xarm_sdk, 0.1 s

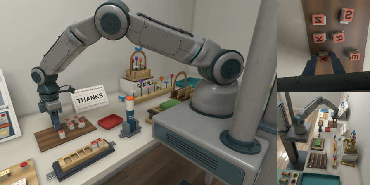R 522 452 31, 0 0 -100, -100 -1 0, 35. Base. Camera -141 550 385, 71 -62 -34, -66 -75 0
arm.set_servo_cartesian([522.1, 451.7, 30.8, -179.7, -0.2, -89.4])
arm.set_gripper_position(272)
base.move(0.0, 0.0, 0.0)

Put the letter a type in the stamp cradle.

arm.set_servo_cartesian([522.3, 452.0, 31.6, -179.7, -0.1, -89.4])
arm.set_gripper_position(133)
base.move(0.1, 0.0, 0.0)
